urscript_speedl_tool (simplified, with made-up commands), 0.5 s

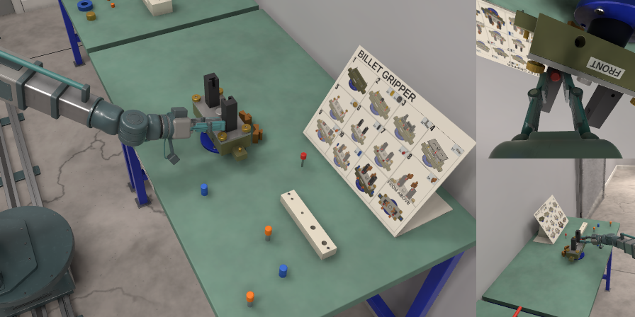R -53 910 987, 91 25 34, -41 38 83, 23. Base. Camera 1027, 0 73 69, 100 0 0

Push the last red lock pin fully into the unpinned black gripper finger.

speedl(in_tool([-0.019, -0.013, -0.052, 0.00, 0.00, 0.00]), a=5)
rq_move(194)
set_base([0.000, 0.000, 0.000])
